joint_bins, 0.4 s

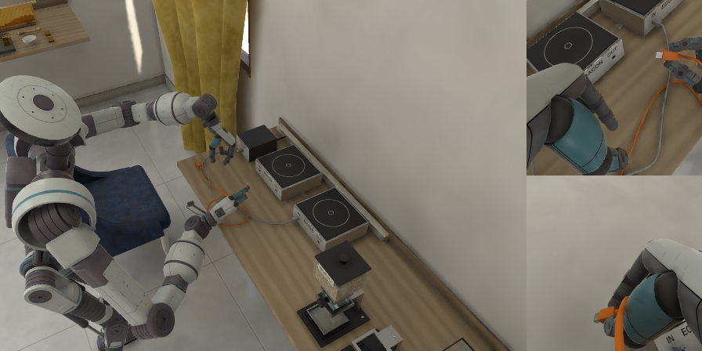R joints 44 28 -61 103 -83 -60 154, 718 10 149, 87 49 -1, 35 -60 72, 1, tips 19 43 153, 24 73 155, 9 56 78. L joints 69 47 -42 109 69 -89 37, 663 191 181, -36 -17 -92, -92 24 31, 15, tips 21 -33 154, 23 -83 155, 9 -54 93. Torso joints 506. Base. Camera 328 -1290 1561, 24 67 -70, 94 -34 0

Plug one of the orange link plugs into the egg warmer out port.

124 135 153 134 180 124 119 0 128 128 128 128 128 128 128 128 128 128 128 128 128 128 128 128 32 128 128 128 128 128 128 128 128 128 128 128 128 128
